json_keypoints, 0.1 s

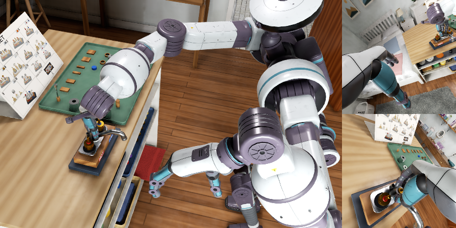R 788 261 950, -9 1 -100, 47 -88 -5, 21, tips 21 38 153, 33 78 154, 9 81 154. L 451 679 1229, 1 0 -100, -100 0 -1, 119, tips 21 14 152, 30 -130 154, 6 -130 154. Camera 505 1171 1927, 0 -73 -68, -100 -6 6
{"right": {"points": [799.4, 259.5, 1069.8, 778.7, 278.6, 951.4, 797.9, 242.7, 949.3], "thumb": [21.2, 38.2, 152.7], "index": [33.2, 78.3, 153.9], "middle": [8.5, 80.5, 153.8]}, "left": {"points": [450.2, 679.3, 1348.6, 381.4, 678.9, 1228.1, 520.4, 679.0, 1229.0], "thumb": [21.4, 13.5, 151.9], "index": [29.9, -129.6, 153.6], "middle": [5.8, -130.1, 154.5]}}

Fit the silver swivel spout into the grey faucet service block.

{"right": {"points": [799.5, 259.7, 1069.8, 782.2, 272.3, 951.0, 794.4, 249.3, 949.6], "thumb": [23.2, 56.2, 146.7], "index": [31.2, 69.3, 150.9], "middle": [8.5, 72.5, 150.8]}, "left": {"points": [450.3, 679.4, 1348.5, 381.5, 679.2, 1228.1, 520.5, 678.9, 1228.9]}}
